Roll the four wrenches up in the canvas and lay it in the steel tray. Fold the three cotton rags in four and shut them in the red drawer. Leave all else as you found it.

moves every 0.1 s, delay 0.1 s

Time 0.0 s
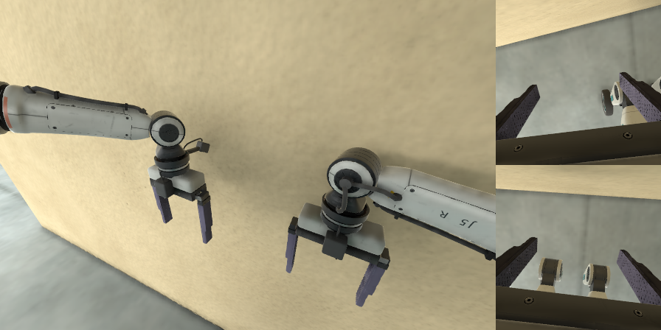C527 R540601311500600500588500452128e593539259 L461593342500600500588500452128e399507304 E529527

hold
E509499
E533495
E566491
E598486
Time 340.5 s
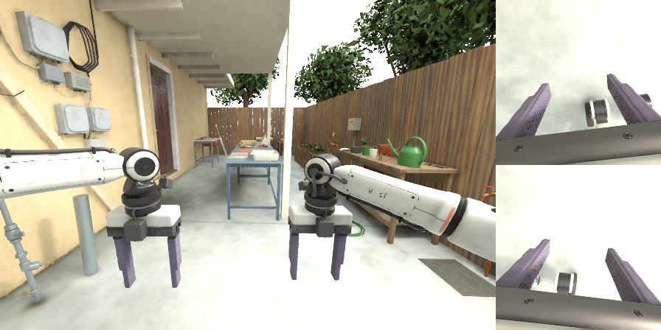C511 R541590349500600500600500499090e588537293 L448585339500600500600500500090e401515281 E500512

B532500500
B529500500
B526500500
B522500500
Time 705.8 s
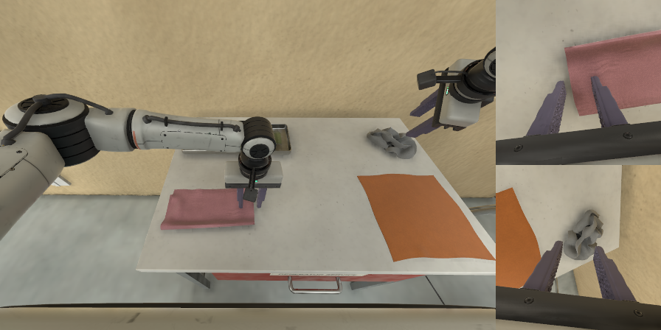C551 R615586353523587544529451582050e632525256 L502628315496600500400496498045e431546304 E500552

hold
hold
L499501500
L499502500
L498504500
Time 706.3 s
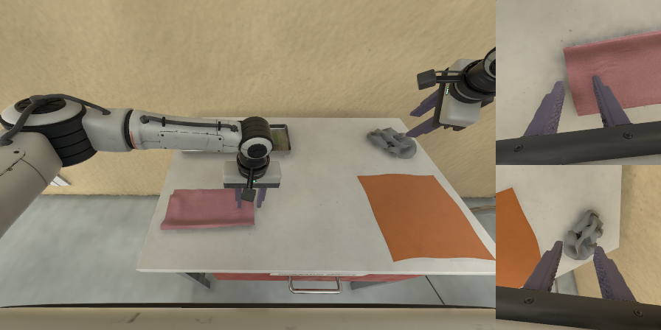C551 R615586353523587544529451582050e632525256 L501628315496600500400496497045e431547304 E500552

L498505500
L498505500
L498504500
L498503500
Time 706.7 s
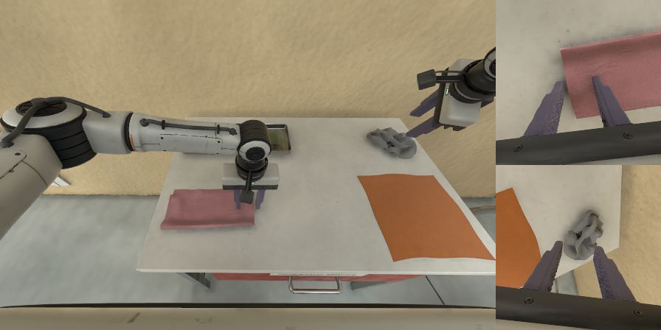C551 R615586353523587544529451582050e632525256 L500630315496600500400496498045e430548303 E500552

L499503500
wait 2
R500500500 L499502500
L498502500500500501494
L497502500
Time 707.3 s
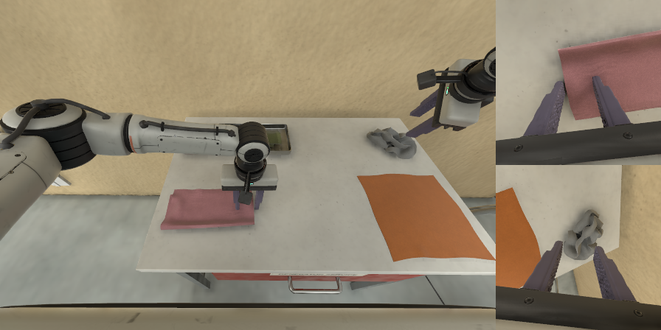C551 R615586353523587544529451582050e632525256 L500631315496600500400496498045e430548303 E500552

L496502500500500501488
L495502500
L496502500500500502494e501496501
Re499496501 L496502500
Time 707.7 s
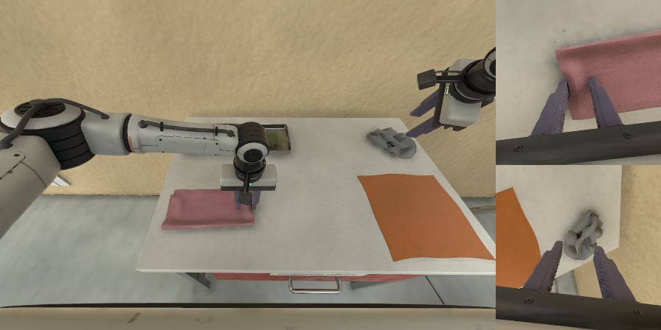C551 R615586353523587544529451582050e632526256 L499631315495600500400495498029e430547304 E500552

L496502500500500502494
L495502500500500502500
L495502500500500503494
L495502500500500503500
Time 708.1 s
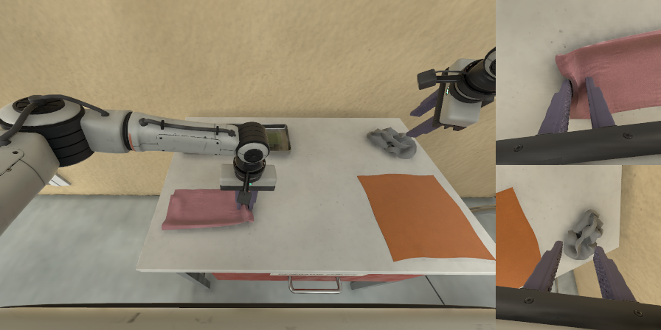C551 R615586353524587544529451582050e632524256 L498631315493600500400493498023e430546304 E500552

L496502500500500503496
L495502500500500504500
L495502500500500504496
L495502500500500503500
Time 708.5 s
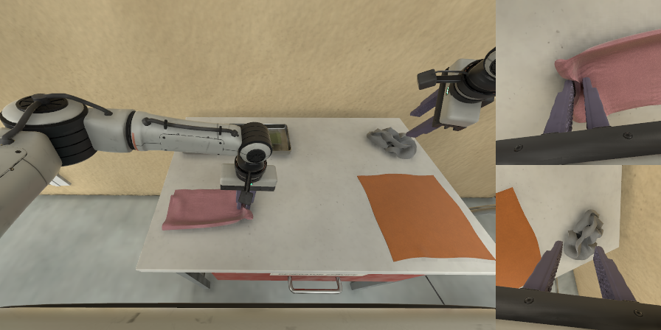C551 R615586353523587544529451582050e632524256 L497631315489599500401489498012e432546304 E500552

L496502500500500502500
L496502500500500502500
hold
hold
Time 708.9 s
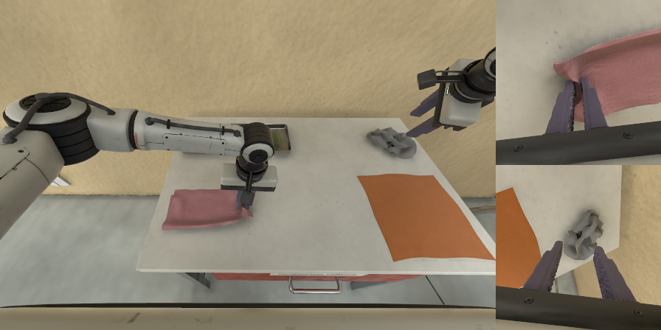C551 R615586353523587544529451582050e632524256 L496631315487599500401487498012e433546304 E500552

L496502501500500501495
L495501500500500501494
L495501500500500501494
hold
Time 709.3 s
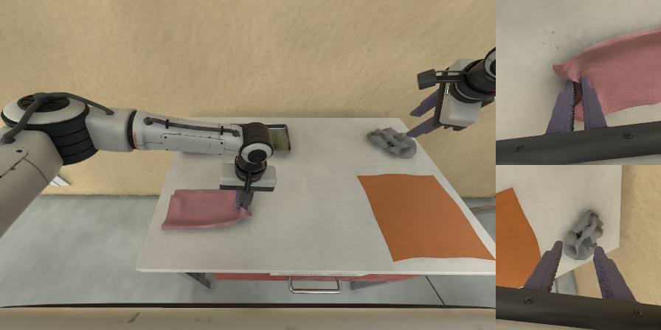C551 R615586353523587544529451582050e632524256 L495631315487599500401487498007e432546304 E500552

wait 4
L500502501500500500490
hold
hold
hold
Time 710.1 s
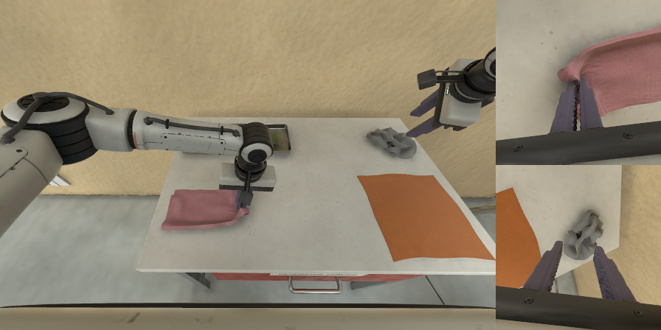C551 R615586353523587544529451582050e632524256 L495631315486599500401486498005e432545304 E500552

hold
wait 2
L501500500
L502497500500500499500
L502493500500500498500
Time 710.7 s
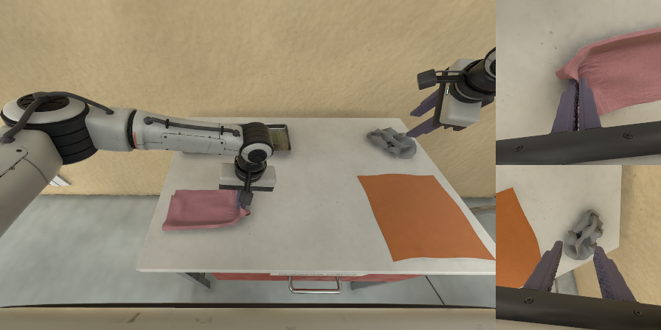C551 R615586353523587544529451582050e632524256 L495630315486599500401486498003e432545304 E500552

L502489500500500497500
L502487500
L501487499500500498500
L500487499499500498500
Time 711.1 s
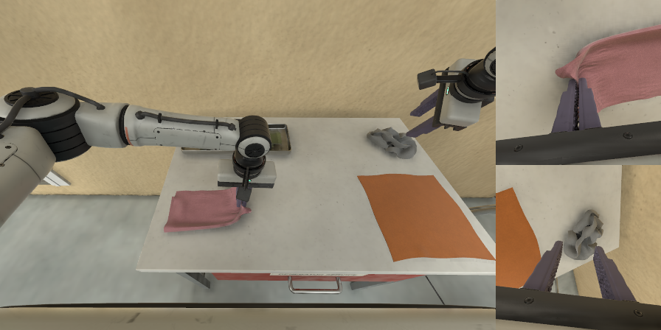C551 R615586353523587544529451582050e632524256 L496625315489599501401489498003e430543304 E500552

L498487500499500498500
L497487500
L497489499500500499500
L497491500
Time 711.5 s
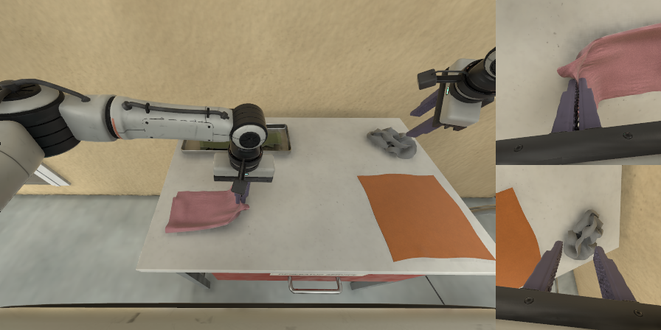C551 R615586353523587544529451582050e632524256 L495620314492600500400492498003e427540304 E500552

L497493500500500499500
hold
hold
hold
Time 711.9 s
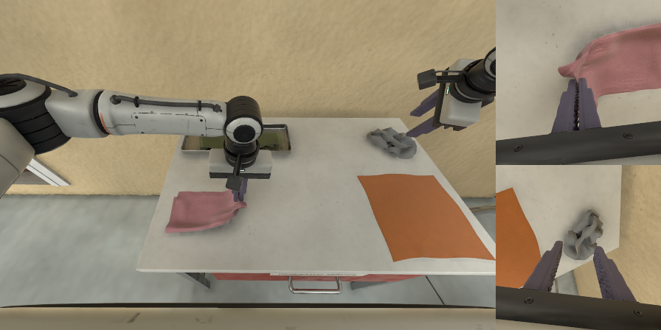C551 R615586353523587544529451582050e632524256 L494617314493600500400493498003e425540304 E500552

hold
L497496500500500498500
L494492500500500497500
L491489499500500495500
L489487498500500494500
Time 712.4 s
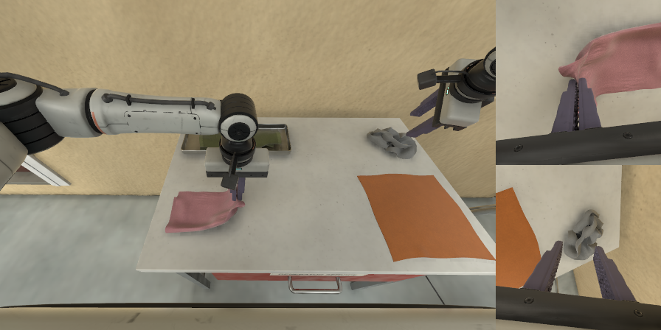C551 R615586353523587544529451582050e632524256 L492615314496600500400496498003e420539302 E500552

L486487498500500493500
L485490498499500492500
L484494498499500492500
L482498498500500492500
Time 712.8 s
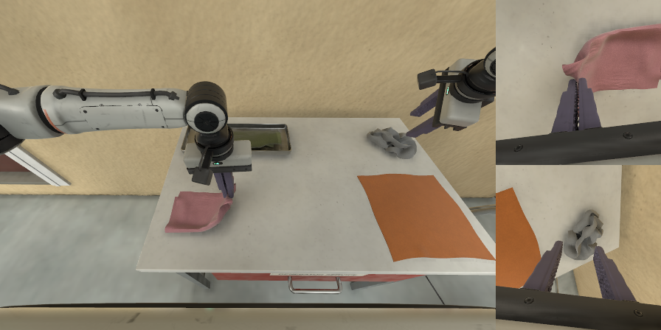C551 R615586353523587544529451582050e632524256 L486610313508600500400508498003e406538297 E500552

L481499498500500492500e467500481
L481500499500500492500
L480500499500500492500
L480500498500500491500
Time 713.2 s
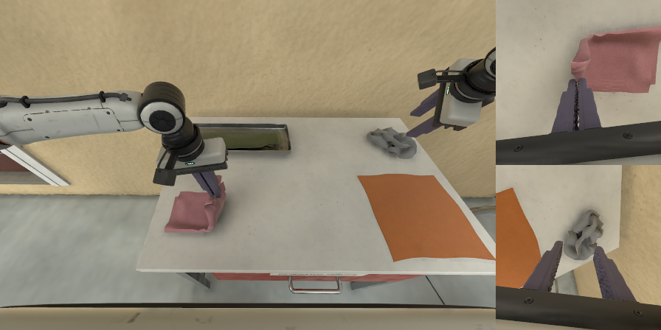C551 R615586353523587544529451582050e632524256 L479610313518598500402518498003e395539291 E500552

L480501498499500491500
L481501499499500492500
L482503499500500492500
L482505499500500492500
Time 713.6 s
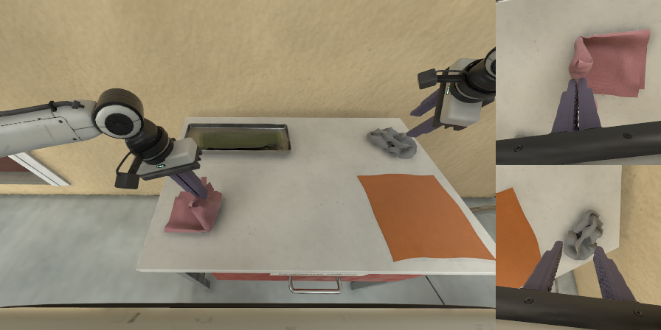C551 R615586353523587544529451582050e632524255 L469610312532595500405532497003e380541276 E500552

L482508499500500492500
L482510499500500491500
L483511500500500491500
L484512500500500492500
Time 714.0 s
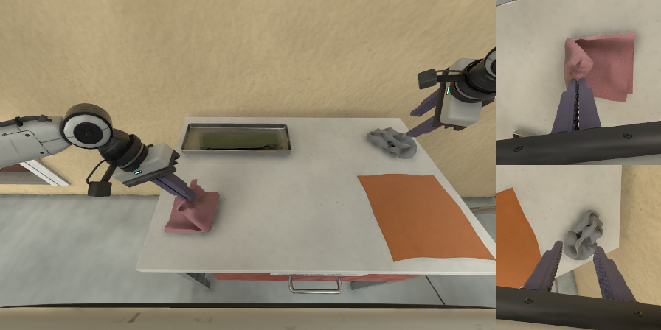C551 R615586353523587544529451582050e632524255 L461614312545590500410544497003e372543265 E500552

L485513499500500492500
L486513499500500492500
L487513499500500492500
L489513499500500493500
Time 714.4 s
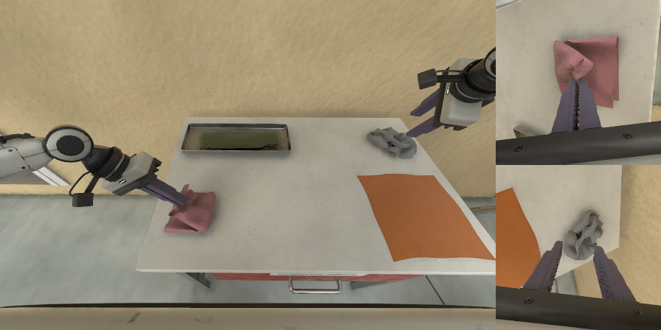C551 R615586353523587544529451582050e632524256 L455619312555583499417555497003e369545257 E500552

L491511499500500495500
L494507500500500496500
L497504500
hold
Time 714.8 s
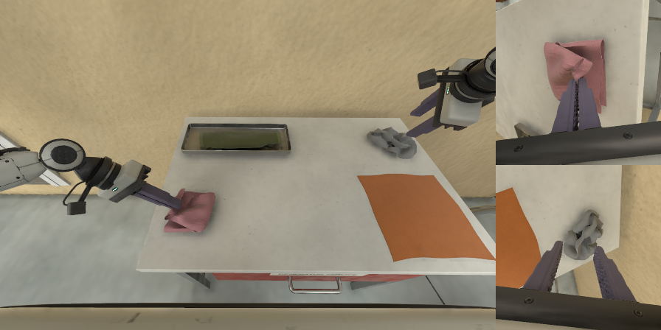C551 R615586353523587544529451582050e632524256 L452623311561579499421561497003e368546254 E500552

hold
hold
hold
L500502500500500503500
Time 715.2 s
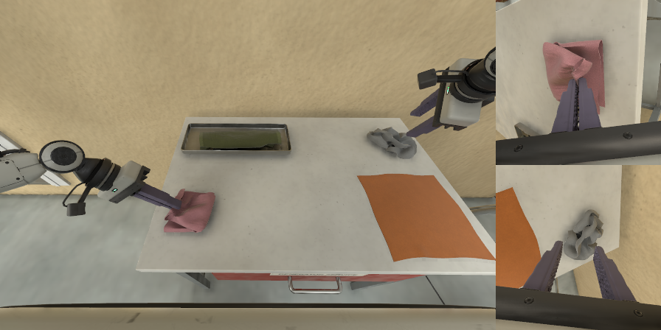C551 R615586353523587544529451582050e632524256 L452624311561579499421561497003e368546254 E500552

L499505499500500506500
L498507499500500509500
L497508498500500511510
L497507499500500513508e504496512
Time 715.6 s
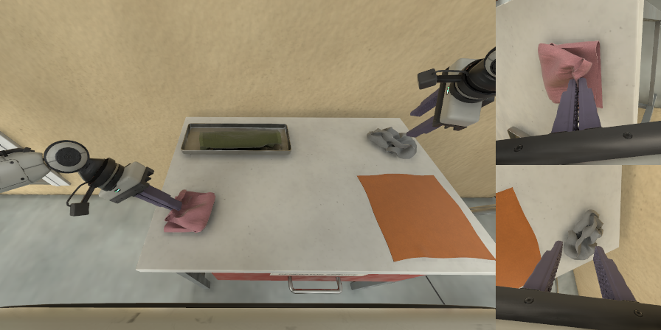C551 R615586353524587544529451582050e632524256 L451625311555584499416555497003e369546256 E500552

L498504500500500514520
L499502500500500514500
L501502499500500513523
L502500500500500510500
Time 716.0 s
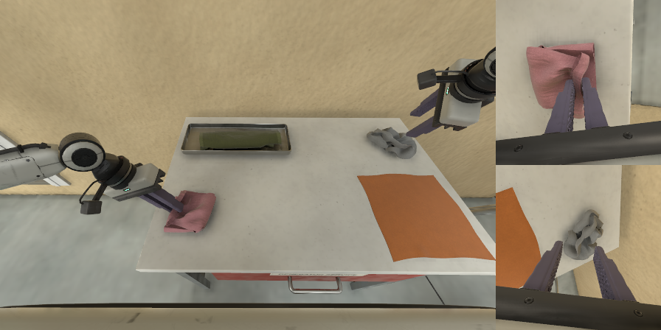C551 R615586353524587544529451582050e632524256 L450628311535594500406535498011e372545264 E500552

L502499500500500507500
L500499501500500504500
L500500500
hold
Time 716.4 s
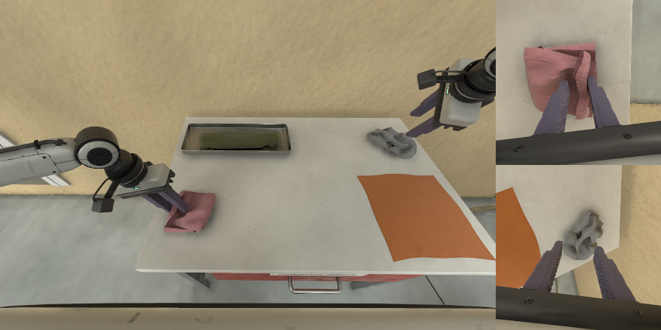C551 R615586353524587544529451582050e632524256 L451627311526597500403526497030e374545267 E500552

hold
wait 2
L501501500500500503500
L501501500500500506500
L500501500500500508500
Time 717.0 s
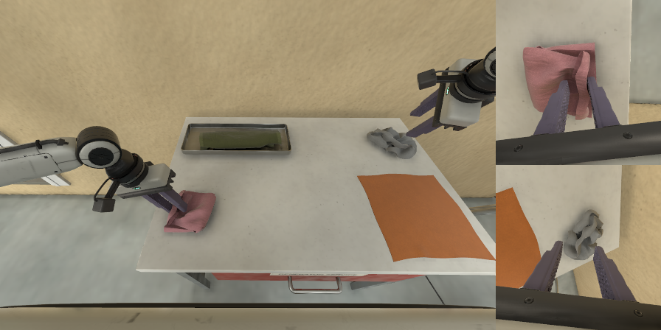C551 R615586353524587544529451582050e632524256 L451628311523597500403523498030e376545270 E500552

L498501500500500508500
L495501500500500505500
L491500500
L486500500
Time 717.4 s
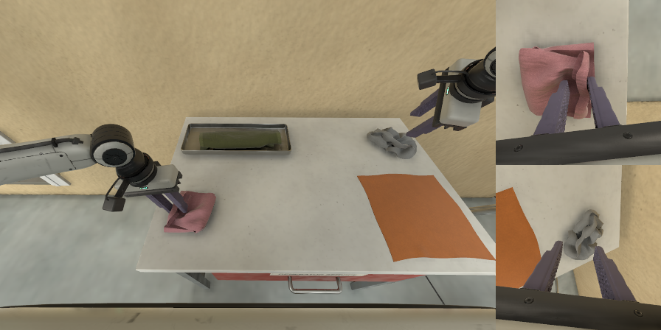C551 R615586353523587544529451582050e632524256 L449628311514599500401514498030e377545272 E500552

L484500500
L484500500
L485500500
L485500500
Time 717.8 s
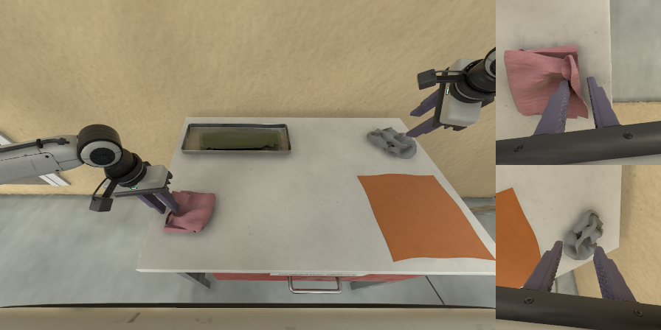C551 R615586353523587544529451582050e632524256 L444628311514599500401514497030e374544268 E500552

L485500500
L487500500
L489499501
L492497501
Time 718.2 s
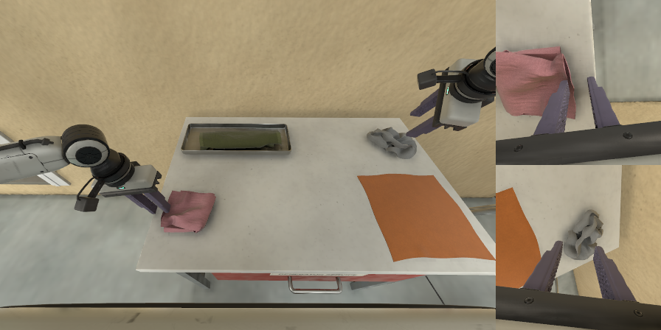C551 R615586353523587544529451582050e632524256 L437628311515599500401515498030e372544264 E500552

L495495501
L497492501
L497488501
L498486501
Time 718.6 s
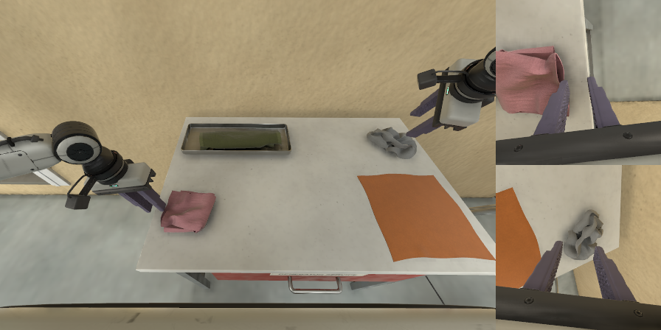C551 R615586353523587544529451582050e632524256 L435625311514599500401514498030e371542261 E500552

L499486502
L499488501
L500491501
L500495501
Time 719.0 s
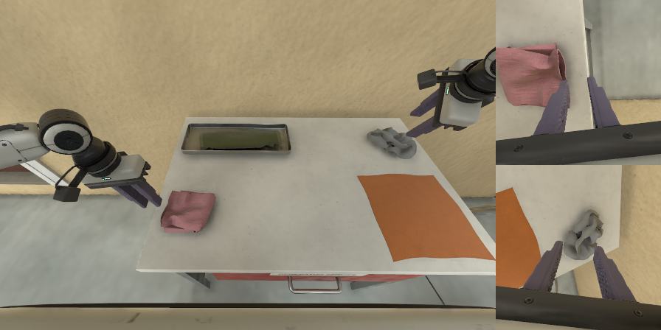C551 R615586353523587544529451582050e632524256 L434620312514599500401514497030e370541261 E500552

hold
hold
hold
R503501501 L501496500500497500500
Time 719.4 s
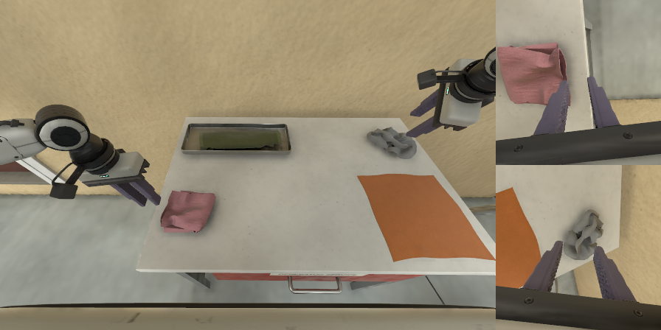C551 R615586353523587544529451582050e632524256 L434619312514599500401514498030e370540261 E500552

R505502501 L501491501500493499503
R508503501500501499500 L501486503499489498500e497493496
R511503502 L501483504499486497505e498491497
R512504502 L502482505499485496500
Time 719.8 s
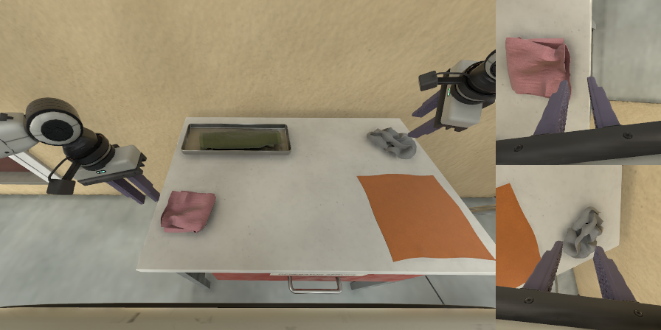C551 R619587353525587544529451582050e632525255 L435613313517599502403517482035e370538260 E500552

R512505502500501499500 L503481504498484496500
R511504502 L504481504498483496500
R511505502 L504482505499483496504
R511505502 L504483505499483496500
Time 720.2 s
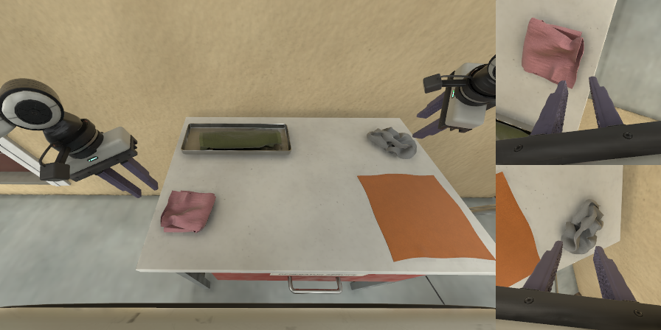C551 R624589354526586543529450582050e632526255 L436605315522597505412522458039e369536258 E500552

R511504502500501499500 L504484504498483496500
R510504502 L504486504498483496500
R509505502500501499497 L505487504497483495503
R509505502 L506488504496484494500
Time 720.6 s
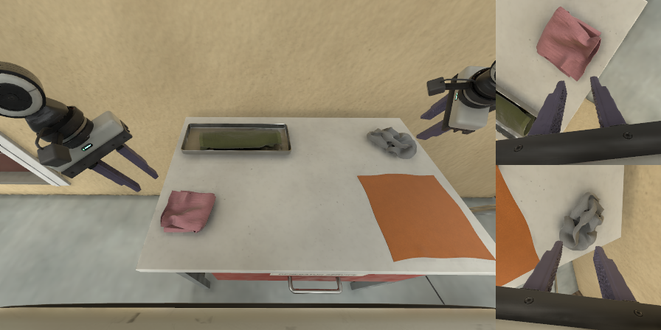C551 R628591355527586543530450582050e632527255 L438598317527596508427526436042e368535257 E500552

R508505502 L507488504495485493500
R508505502 L508489503494486493500
R508505501501500499500 L509489502494486492500
R508505501 L510489503495485492500
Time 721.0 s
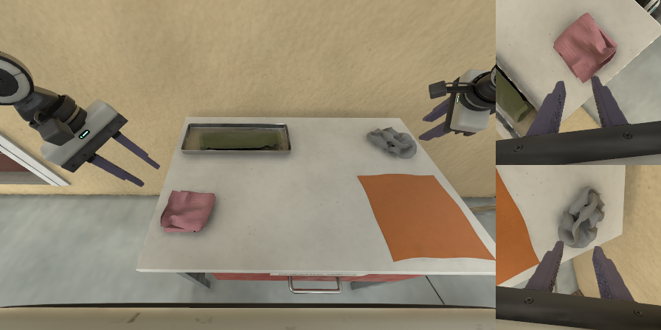C551 R632593356528586543529450581047e633527255 L442593318536593507447526420042e368535257 E500552

R508505501 L511489503495485492504
R507505502500501500500 L512490503494486493500
R507505502 L512491503494486493505
R506505502 L513491503495485492500
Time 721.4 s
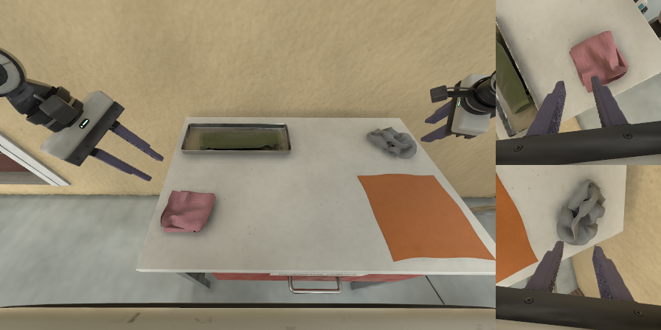C551 R635595357528586543530449581047e632528255 L447589320544589508469524408046e368535257 E500552

R506505501500500499500 L514492502494485492500
R506506501 L514492503494485492500
R506506501 L515493503495486492500e499498499
R505505501500501500500 L514494503495487493500e499497499
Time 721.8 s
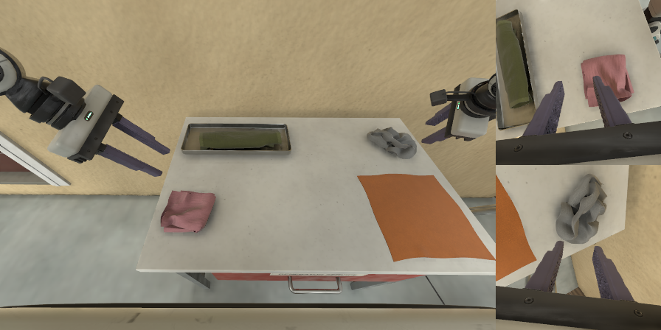C551 R637598357529585543529449581047e632529255 L452585321551585511491519402047e368535257 E500552

R504504501 L513495502495487494503
R503504501 L511497502496490495500
R502503501500500499500 L508498502498493496500
L504499501499496497500
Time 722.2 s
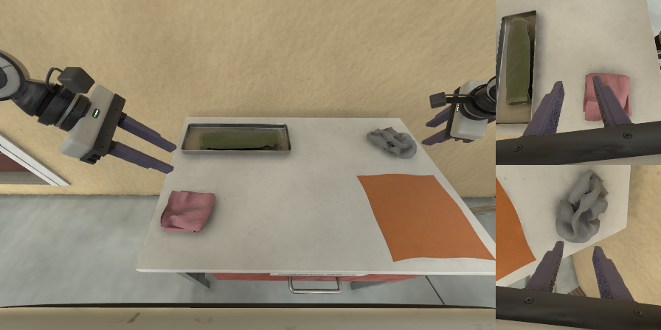C551 R639600358530585543530449581047e632529256 L458584322557581515510512401050e368534257 E500552

R500500500
hold
hold
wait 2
R498502501501499500497
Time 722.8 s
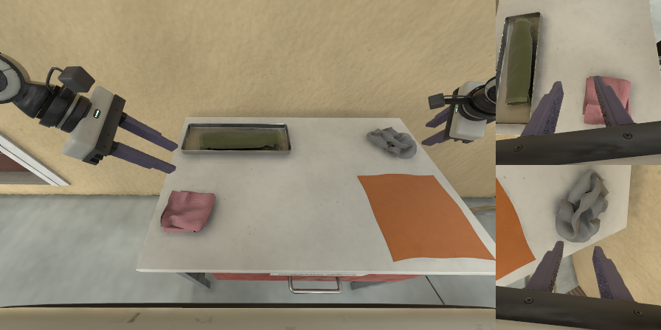C551 R639600358530585543530449581047e632529256 L458584322557580516511511401050e368535256 E500552

R495505501502497500500
R492509502502495501500
R490512503502494501500
R489514503503494501500
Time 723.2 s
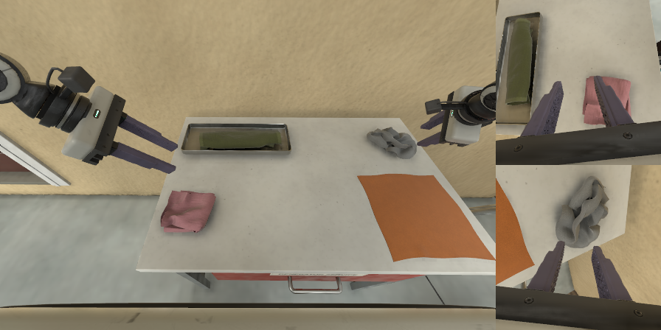C551 R636603359527584547525447581044e633530255 L458584322557580516511511401050e368535256 E500552

R489514503503493501497
R490514504503493501500
R491515504504493501500
R492515504504493501500
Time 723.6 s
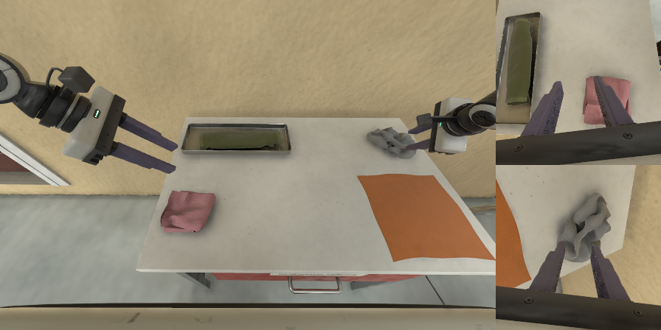C551 R632610360520582554517443580041e633533254 L458584322557580516511511401050e368535256 E500552

R494515504503494500500
R496516503501496500500e499502505
R496517503e498500508
R497517503
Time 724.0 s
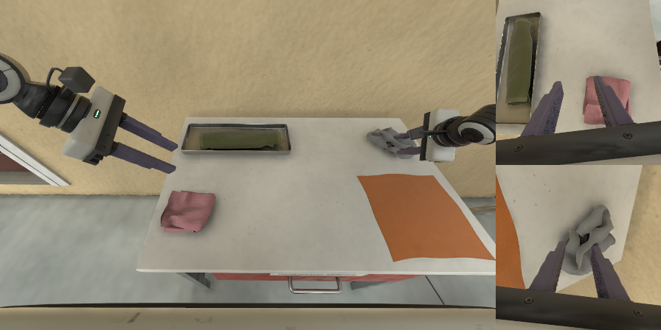C551 R630616361517581557513441580041e633534254 L458584322557580516511511401050e368535256 E500552

R498517504
R500516504
R500514505
R501511505
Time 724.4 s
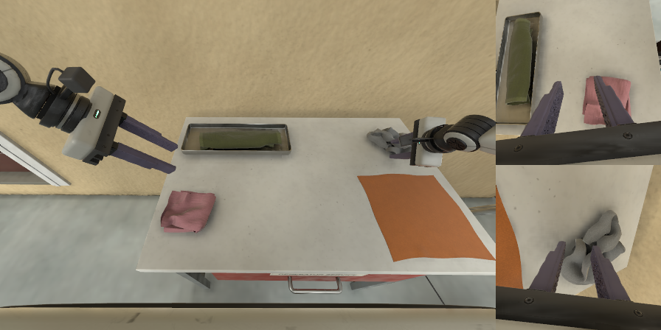C551 R629624364517581557513441580041e631536259 L458584322557580516511511401050e368535256 E500552

R500508504
hold
hold
hold
